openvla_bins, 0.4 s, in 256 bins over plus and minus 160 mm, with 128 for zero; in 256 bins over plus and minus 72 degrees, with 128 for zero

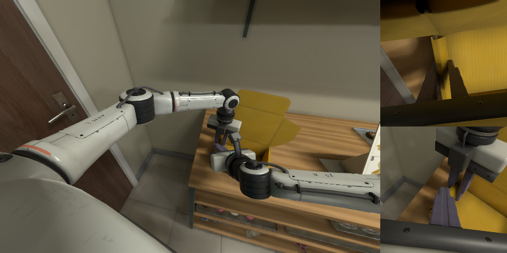R 113 85 534, -10 -12 99, 99 -8 9, 0. L 143 99 627, 3 76 65, 89 28 -37, 18. Base. Head 28 41. Camera 1343, 0 -75 -66

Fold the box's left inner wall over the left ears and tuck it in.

128 128 128 128 128 128 0 128 128 127 128 128 128 22 128 128 128 128 128
